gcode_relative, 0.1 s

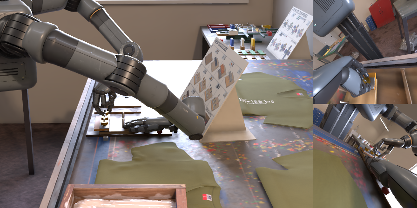R 480 -103 -23, -17 26 -95, -54 78 32, 28, tips 58 103 74, 33 143 96, 6 153 101, -22 144 97. L 381 69 57, 0 0 -100, 96 29 0, 16, tips 17 -30 124, 25 -63 125, 6 -63 124, -13 -40 65. Base. Camera -84 -1615 657, 35 88 -32, 93 -37 0

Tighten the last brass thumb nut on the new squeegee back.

T1 G91 G1 X0.0 Y0.0 Z0.0 A0.0 B0.0 C0.0 S27.5
T2 G91 G1 X0.4 Y0.1 Z-0.9 A0.0 B0.0 C-7.7 S0.1
T2 M100 (middle) 0.0 1.0 -0.3
T2 M100 (ring) 0.0 -0.1 -1.7
